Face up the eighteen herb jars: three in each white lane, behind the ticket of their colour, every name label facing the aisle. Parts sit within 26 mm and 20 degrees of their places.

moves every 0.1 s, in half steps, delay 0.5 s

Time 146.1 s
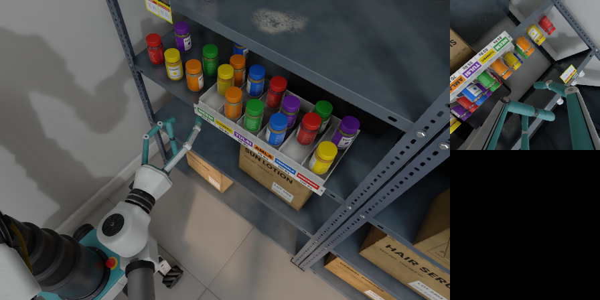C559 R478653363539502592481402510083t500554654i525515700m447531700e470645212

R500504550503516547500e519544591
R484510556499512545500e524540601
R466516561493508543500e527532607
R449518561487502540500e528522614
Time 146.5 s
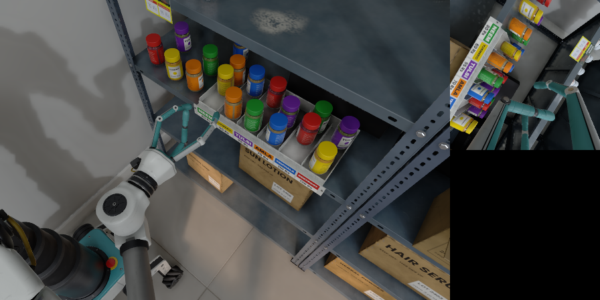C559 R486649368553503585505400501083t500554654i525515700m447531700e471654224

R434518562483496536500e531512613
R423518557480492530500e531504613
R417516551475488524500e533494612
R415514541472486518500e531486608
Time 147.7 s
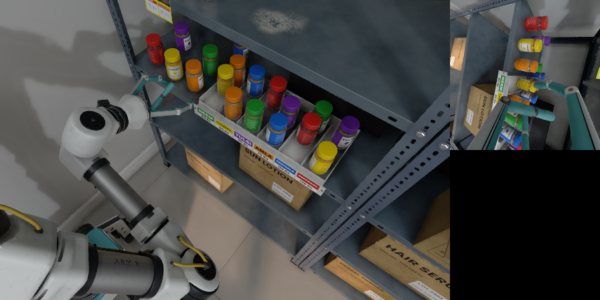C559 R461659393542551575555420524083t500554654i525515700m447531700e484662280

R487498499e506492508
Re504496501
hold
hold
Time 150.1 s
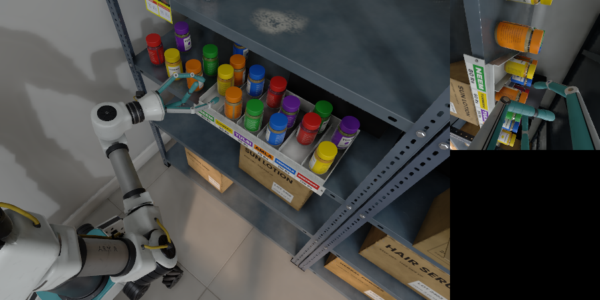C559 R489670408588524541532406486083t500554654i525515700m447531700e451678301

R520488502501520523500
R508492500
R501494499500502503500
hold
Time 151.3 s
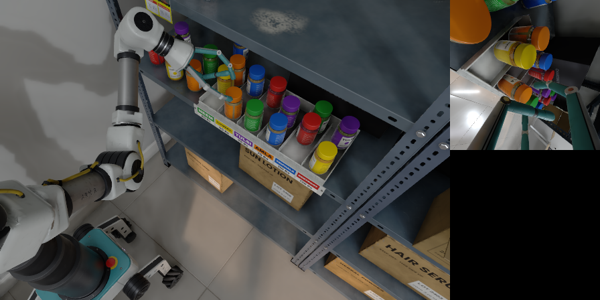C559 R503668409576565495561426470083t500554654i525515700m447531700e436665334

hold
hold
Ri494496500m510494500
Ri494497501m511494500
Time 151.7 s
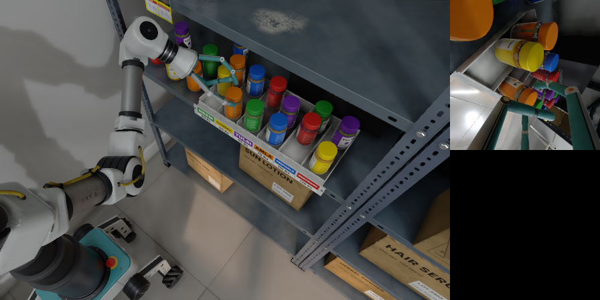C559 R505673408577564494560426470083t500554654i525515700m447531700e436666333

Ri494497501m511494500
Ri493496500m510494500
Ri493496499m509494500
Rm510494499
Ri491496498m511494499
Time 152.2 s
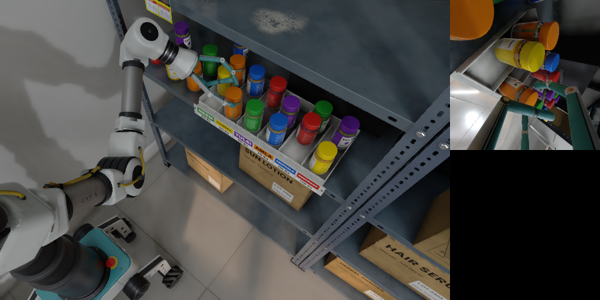C559 R505673408577564495560426470077t500554654i523513700m452528700e436666332

Ri489497498m511494499
Ri488498497m511494499
Ri486499496
Ri486501496m512496498
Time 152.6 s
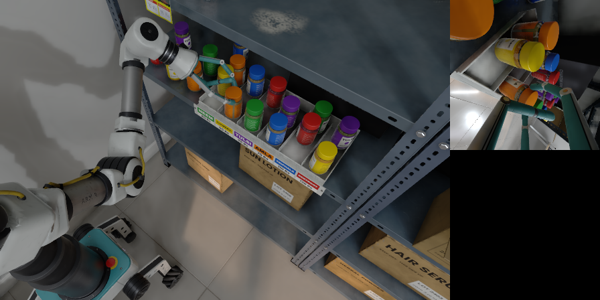C559 R505673408577564495560426470066t500554654i518509700m461522700e436666332

Ri485501496
hold
R497496500
R497480500
R497464500
R497464500
R496476499
hold
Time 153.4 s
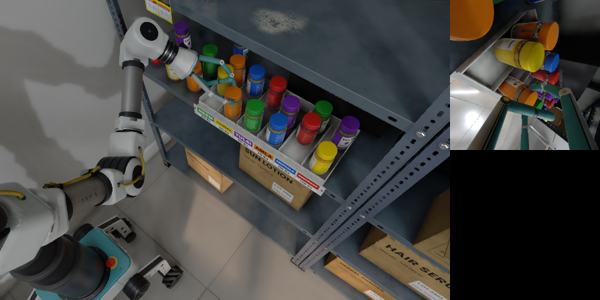C559 R505673408577564495560426470065t500554654i516509700m460522700e436666332

hold
hold
R485492486500494500500
R473488473500488500500
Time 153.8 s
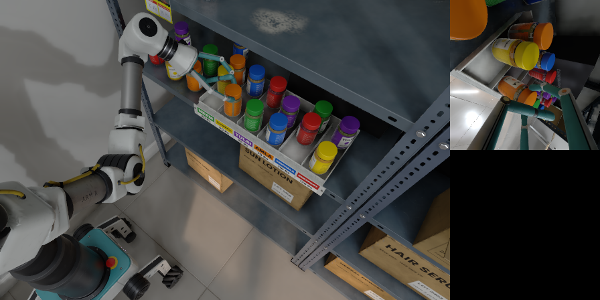C559 R505669408577564495560426470065t500554654i515508700m460521700e437665334

R460486455499480499500
R455488445499474499500
R459492435499468499500e472558422
R470496426500462500500e458560412
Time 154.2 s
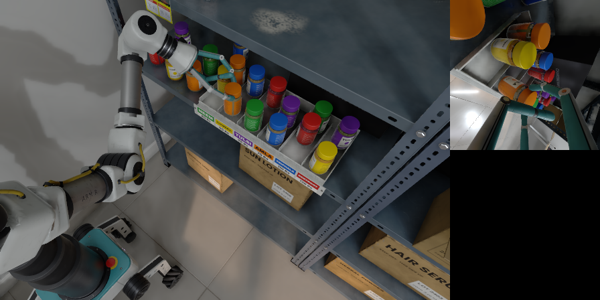C559 R505668408577564495560426470065t500554654i515508700m460521700e437665334

R488498418500458497500e459560400
R508500412500454497500
R528500408500450497500
R546498403500446497500
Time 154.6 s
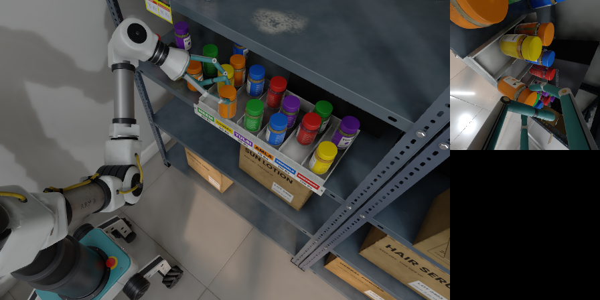C559 R499667402577564504563426478065t500554654i515508700m460521700e434673323

R560496403500444497500e562524348
R570492404500442497500e575510340
R579490409501440499500e584492338
R584486415501438499500
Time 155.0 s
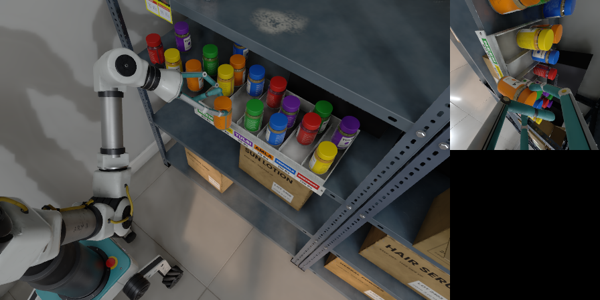C559 R497667389573563525566425495065t500554654i515508700m460521700e430683304

R590484423500438500500
R594482431500436500500
R596482447500438500500
R596482458500438500500
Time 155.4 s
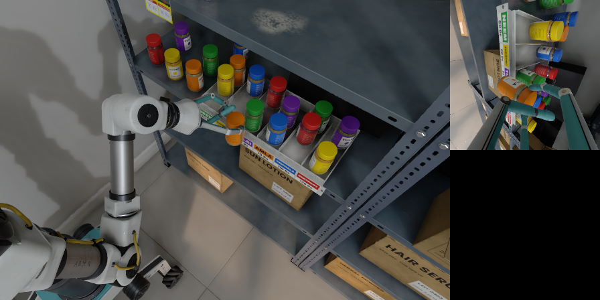C559 R508667374561563548563425517065t500554654i515508700m459521700e441686277

R594484475500440500500e606422448
R592486489499440501500e605420478
R585492505499444501500
R578496515500448500500
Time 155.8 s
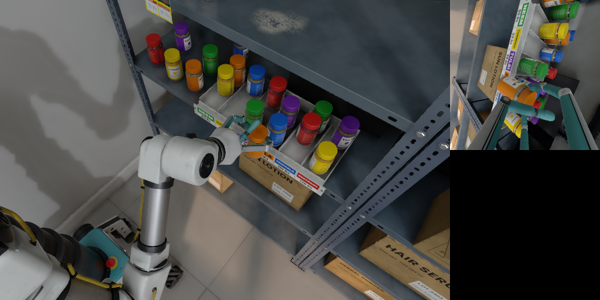C559 R523665362539563567552425540065t500554654i515508700m459521700e458677252

R566508523500454500500
R555516526500460500500
R538526524499466499500
R523534519499474499500
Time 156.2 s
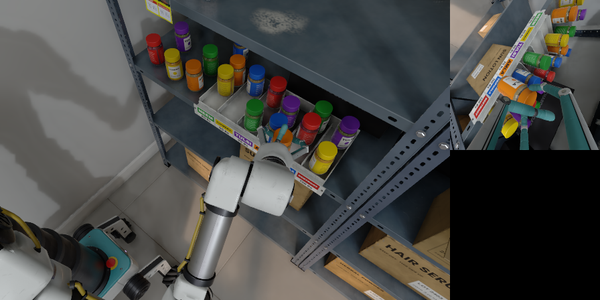C559 R538664358513564576535425557065t500554654i515508700m459521700e477663246

R508534512499482499500
R499530504
R494516500
hold
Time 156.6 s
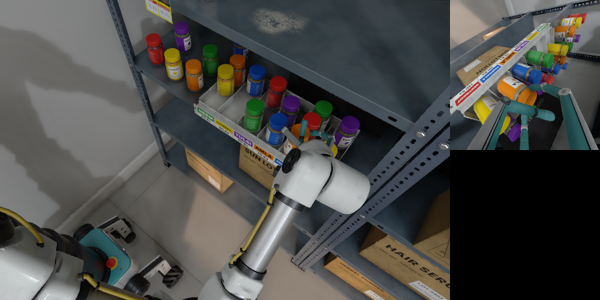C559 R549666362491564577519426564065t500554654i515508700m459521700e489653254

R496498499501500499500
hold
hold
Ri506503500m489506500
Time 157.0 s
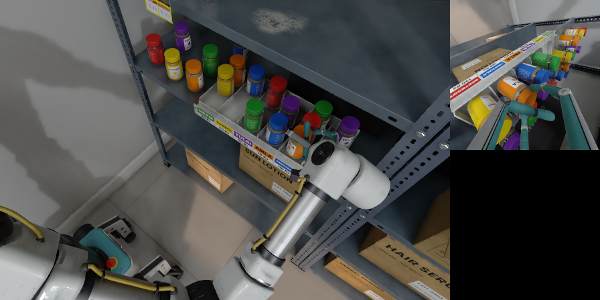C559 R550672364483564575512426566065t500554654i515508700m459521700e491652257

Ri505503499
Rm489506500
Ri506503500m491506500
Ri506504501m497503500
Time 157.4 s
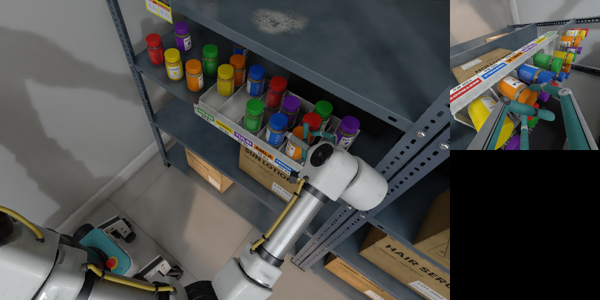C559 R550673364483564575511426566065t500554654i515508700m459521700e490653257

R497498500m500502500
hold
Rm502500500
hold
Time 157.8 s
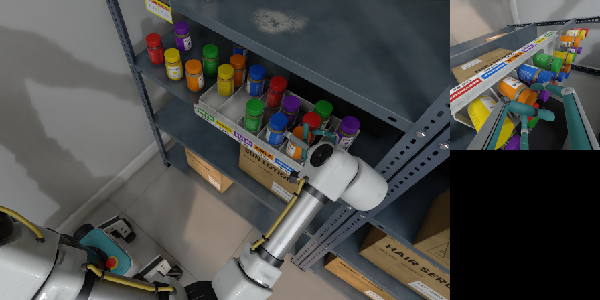C559 R550673364483564575511426566077t500554654i520511699m448528700e490653257

hold
R490486502499512501500
R483474506499524501500
R471466520500536500500
R460464537500544500500
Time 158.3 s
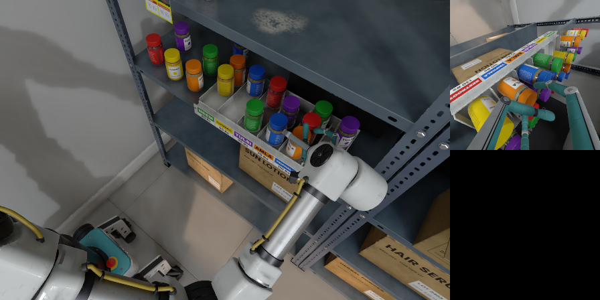C559 R550673364483564575511426566083t500554654i525515700m447530700e490653257

R450470560500548500500e460548514
R442474580503552500500e456554541
R434480597503554500500e452560570
R432484609504556498500e447560595
R429488617504556498500e438558620
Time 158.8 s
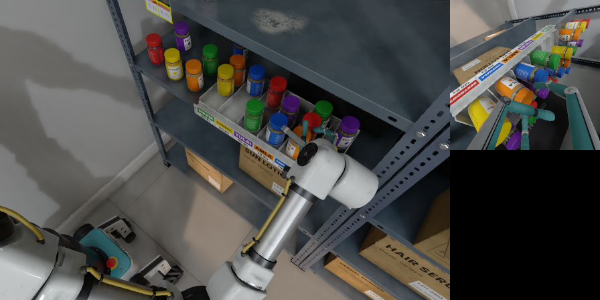C559 R548669366494564576521426564083t500554654i525515700m448530700e486656254

R430492623506556497500
R431496624506554497500
R435500623505552494500
R441502620505548494500
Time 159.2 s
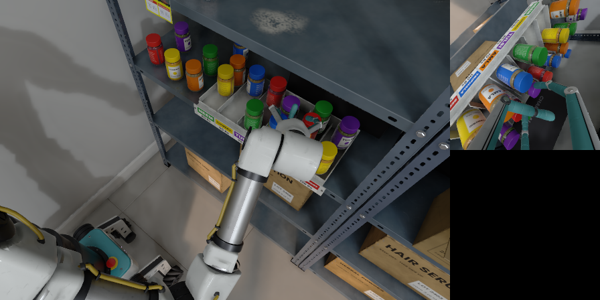C559 R540666380517564575540426554083t500554654i525515700m448530700e478666264

R445502613505546494500
R453502601505540494500
R460504588504534493500
R470504570504526493500
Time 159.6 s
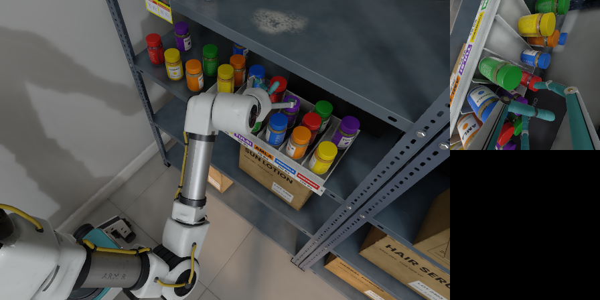C559 R530665400541562567555425537083t500554654i525515700m448530700e466674289

R478502553504520493500
R486500530
hold
hold
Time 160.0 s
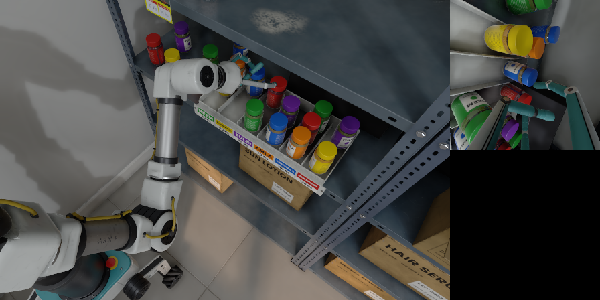C559 R523666419559559555560422519083t500554654i525515700m448530700e454673310

hold
hold
hold
R499498499
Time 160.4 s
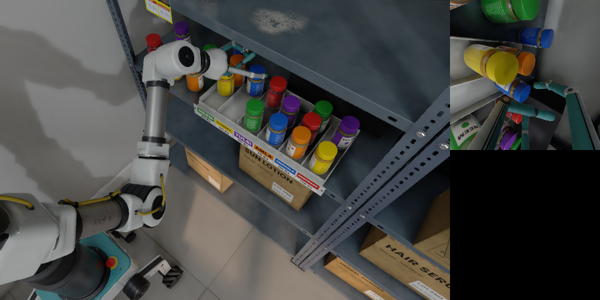C559 R520667428567556549559420511083t500554654i525515700m448530700e450672318

hold
R499498499
R499498499
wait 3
R502516504
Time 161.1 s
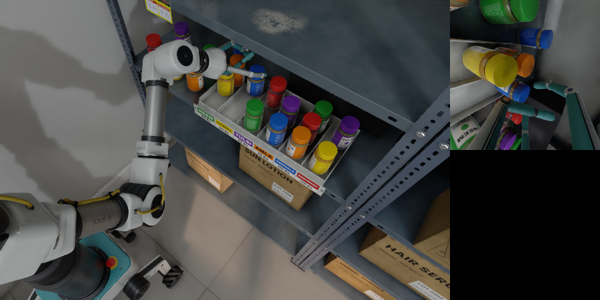C559 R520667428567556549559420511083t500554654i525515700m448530700e450672317

R506532508
R507538510500502500500
R506528508e505500494
R502514504
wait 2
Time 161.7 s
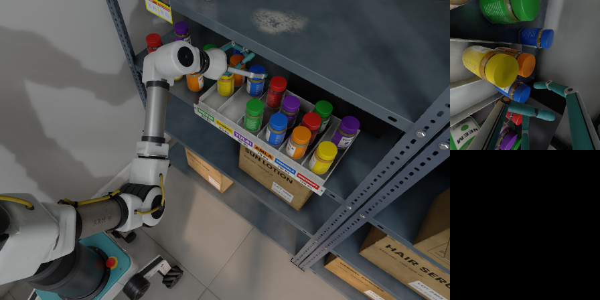C559 R521669428567556549559420511083t500554654i525515700m448530700e449672317

hold
hold
hold
hold
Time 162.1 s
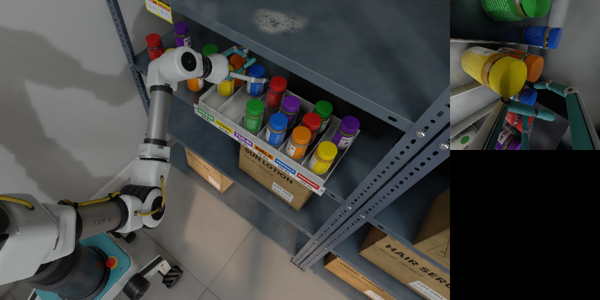C559 R522673429567556549559420511083t500554654i525515700m448530700e450672316

R497496500
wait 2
R497496500i494496500m511493500
hold
Ri493496500m511494500
Ri493496500m510494500
Rm510494499
Ri494497499m511494499
Ri490496498m511494499
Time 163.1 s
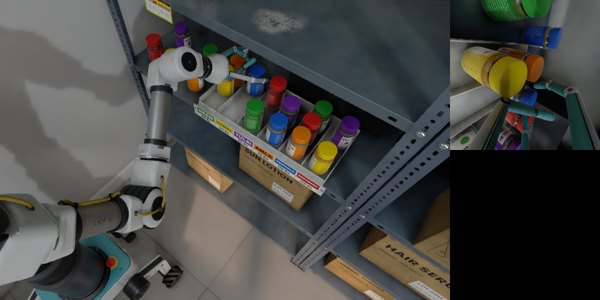C559 R522673429567556549559420511076t500554654i522513700m453527700e450672316

Ri488497497m512495499
Ri487498496
Ri486500496m512496498
Ri485501496m513497498
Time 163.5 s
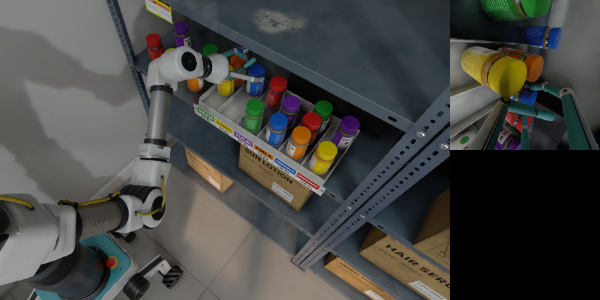C559 R522673429567556549559420511066t500554654i518509701m461522700e450672316

hold
hold
R497486500
R497478500
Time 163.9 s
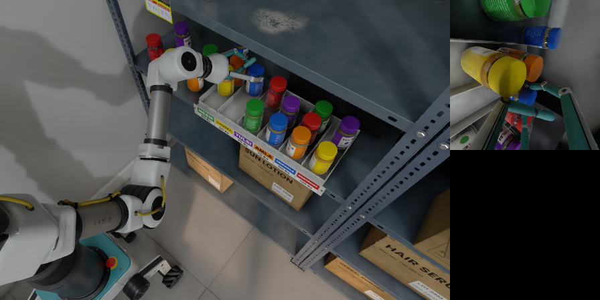C559 R522673429567556549559420511065t500554654i517508700m462521700e450672316

R497476500
hold
hold
hold
hold
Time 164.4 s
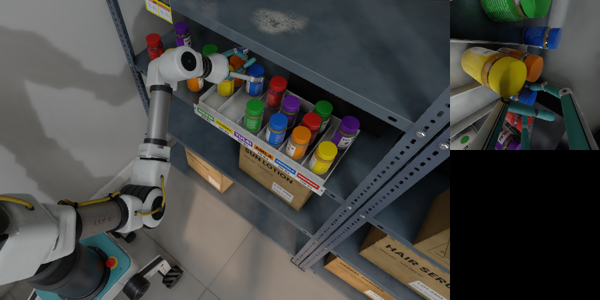C559 R522672429567556548559420511065t500554654i516508700m461522700e450672317

R488494483500502500500
R476490467500504500500
R461488448499506501500
R450484440499508501500
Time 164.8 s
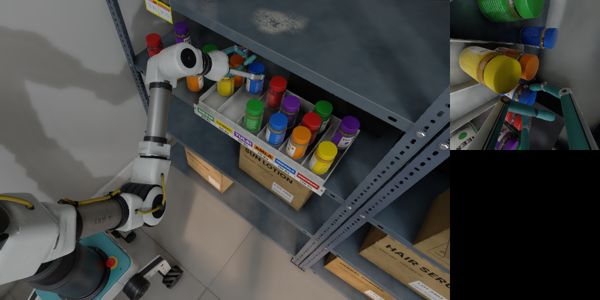C559 R522671429567556549559420511065t500554654i516508700m461522700e450671317

R439486430499510501500e468526470
R433486425499512501500e465526470
R430486419499514501500e459526470
R429486421497516503500e455524475
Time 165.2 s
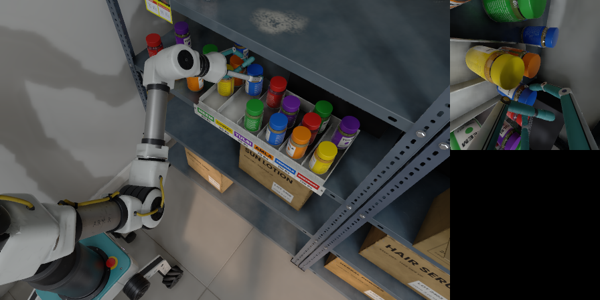C559 R519670425568556547560420510065t500554654i516508700m461522700e448673315

R432488423497516503500
R436492427497518503500
R453494427499518501500
R473496426497518500500
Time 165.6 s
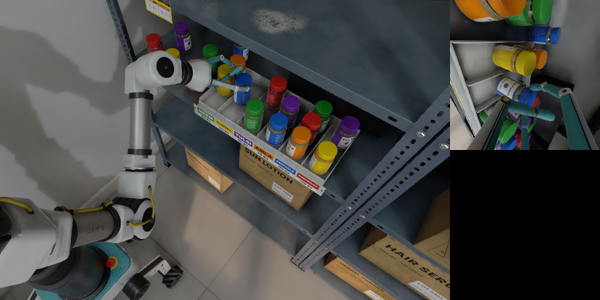C559 R508668412570558543561421506065t500554654i516508700m461522700e442678309

R501496422499516499500
R525496420499516499500e509510464
R552494415500518500500e523508461
R570494412500518500500e531504461
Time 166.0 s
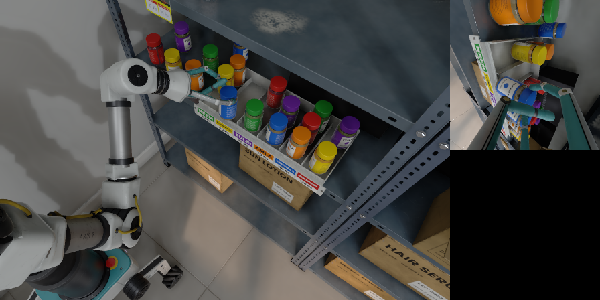C559 R498667398573559535563422501065t500554654i516508700m461522700e433682305

R586492410500518500500e537502458
R597490407499518499500e542502457
R605488407500518497500e548498457
R613490408500518497500e549496458
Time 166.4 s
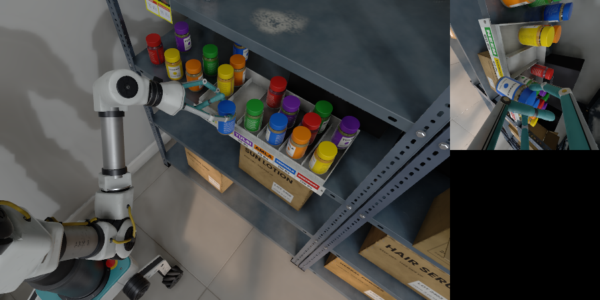C559 R501666384576559528563422495065t500554654i516508700m461522700e433684299

R617488412500518497500e554492460
R620486415500518497500e555488464
R622486422500518497500e558484472
R625486430500518497500
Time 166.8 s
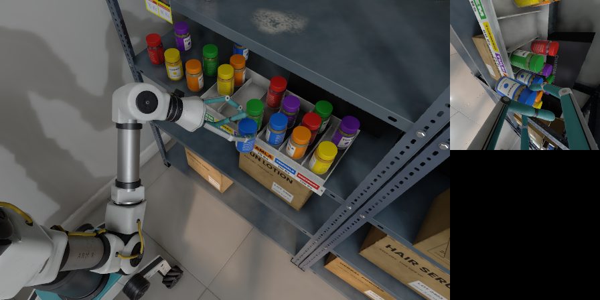C559 R518665367578559520562422488065t500554654i516508700m461522700e440684291

R624488443498518496500
R623488456498518496500
R619492474500518497500e563468515
R616494496500518497500e563464529
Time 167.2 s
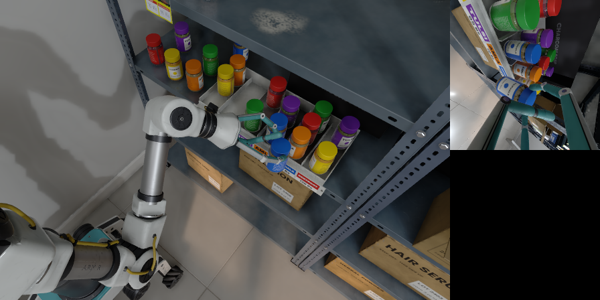C559 R539664351580558511559422482065t500554654i516508700m461522700e449683285

R608498519500520497500e561458546
R599504540500518497500
R589510557500518497500
R579518568500516497500
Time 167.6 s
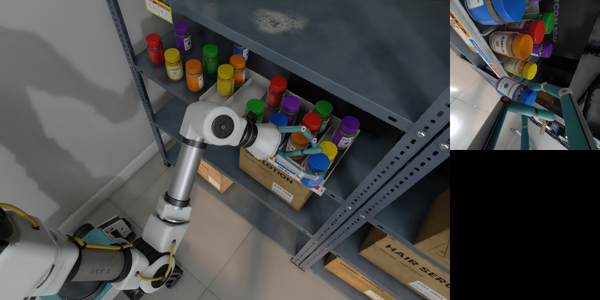C559 R561663342582557502556421476065t500554654i516508700m461522700e459678286

R564524570501514499500
R551528566501510499500
R535530551501504499500
R520532535
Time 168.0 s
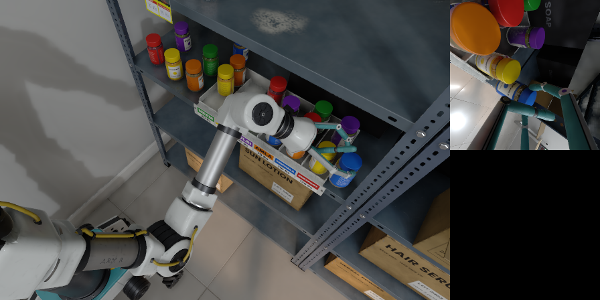C559 R580664347582557493552420470065t500554654i516508700m461522700e469670295

R505526515501494499500
R496516504501492499500
R491508498
R494502497500496500500
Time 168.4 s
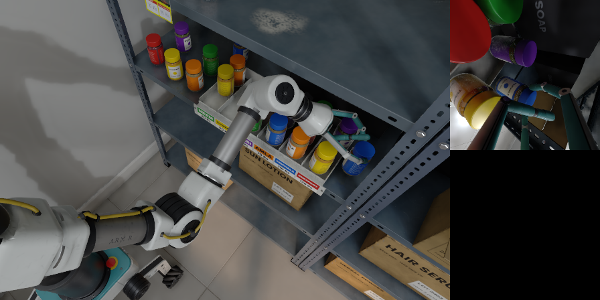C559 R591669358582556486549420466065t500554654i516508700m461522700e473663307

hold
R497496500
hold
Ri506504500m489506500
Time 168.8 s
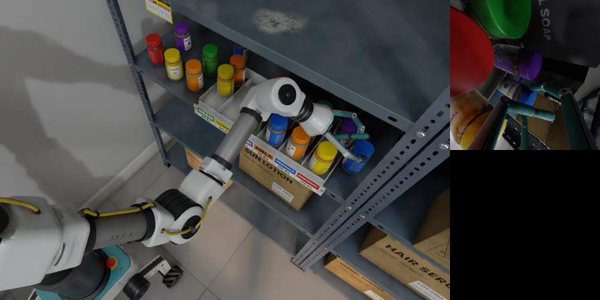C559 R592673360582556489550420467065t500554654i516508700m461522700e473664306

Ri506503499
Rm489507500
Ri507504500m491506499
Ri504503500m496502499
Rm499500500
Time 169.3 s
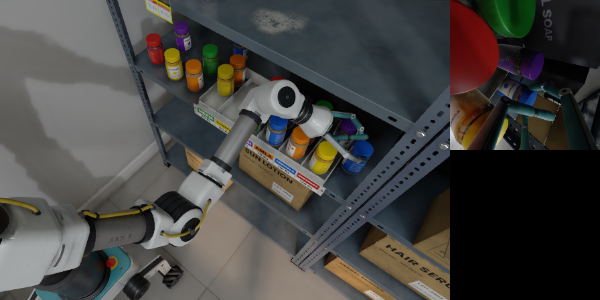C559 R591674360582556490551420468066t500554654i516509700m459523700e473664306

hold
hold
hold
hold
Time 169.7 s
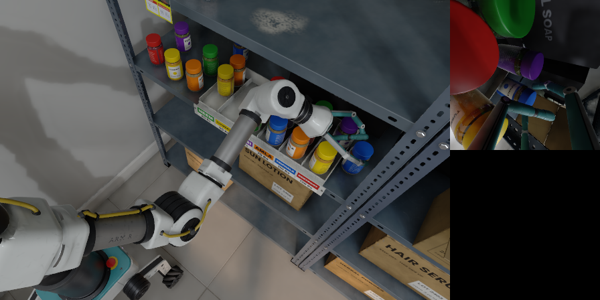C559 R591674360582556490551420468083t500554654i524514699m446531699e473664306

R483488503500502500500
R466480510500504500500e496500507
R445472518500502500500
R432470524499498499500
R418470533500494497500
R405472543500490497500
R395478555500488497500
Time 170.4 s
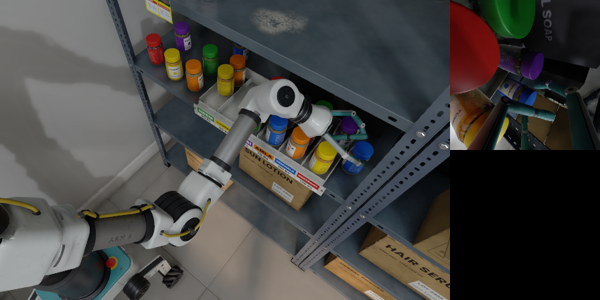C559 R589673361582556489550420467082t500554654i525514699m447530700e472664307

R388480562500486497500e455522513
R380486571500484497500e452520513
R377488577500482497500
R374492583500480497500
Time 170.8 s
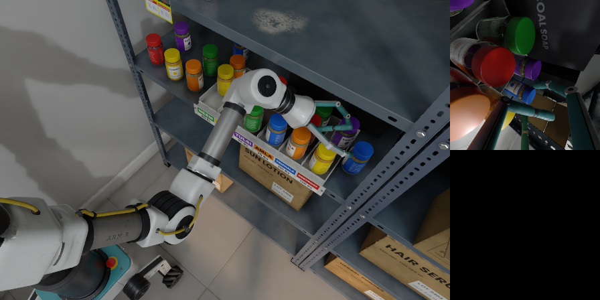C559 R576668366583555492551420469082t500554654i525514699m447530700e467667308

R373494587500480494500
R375496591500480494500e449510523
R376498592500480494500e451508526
R379500592501480496500e454504526
